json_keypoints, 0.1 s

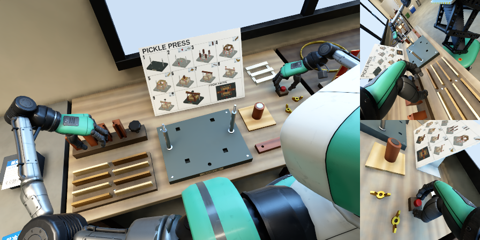R 567 -318 31, 0 -1 -100, 51 86 -1, 33, tips 15 23 124, 23 71 126, 6 70 125, -10 40 66, -21 39 60. L 420 475 199, 0 1 -100, 2 100 1, 41, tips 15 -19 125, 24 -75 125, 7 -75 125, -10 -40 66, -21 -39 59. Base. Camera -9 238 796, 58 -7 -81, -25 -96 -10
{"right": {"points": [567.5, -317.4, 151.5, 554.1, -340.8, 31.6, 580.8, -295.5, 31.4], "thumb": [15.0, 23.0, 124.2], "index": [23.4, 70.7, 125.6], "middle": [6.1, 70.4, 125.3], "ring": [-9.7, 40.1, 66.3], "little": [-21.0, 39.2, 59.9]}, "left": {"points": [419.3, 473.7, 318.5, 420.3, 505.4, 198.9, 418.9, 444.5, 198.2], "thumb": [15.2, -19.1, 124.5], "index": [23.6, -74.9, 125.5], "middle": [6.6, -75.0, 125.2], "ring": [-9.7, -40.1, 66.1], "little": [-20.9, -38.6, 59.4]}, "base": [0.0, 0.0, 0.000]}

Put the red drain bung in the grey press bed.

{"right": {"points": [567.5, -317.5, 151.7, 555.4, -338.6, 31.8, 579.5, -297.8, 31.5], "thumb": [15.0, 27.0, 124.2], "index": [23.4, 66.7, 125.6], "middle": [6.1, 67.4, 125.3], "ring": [-9.8, 40.5, 66.2], "little": [-20.4, 38.8, 59.9]}, "left": {"points": [419.3, 473.7, 318.5, 420.3, 505.2, 198.9, 418.9, 444.7, 198.2], "thumb": [15.3, -19.8, 124.4], "index": [23.7, -74.2, 125.6], "middle": [6.3, -74.2, 125.2], "ring": [-10.3, -40.1, 66.1], "little": [-20.6, -38.6, 59.4]}}
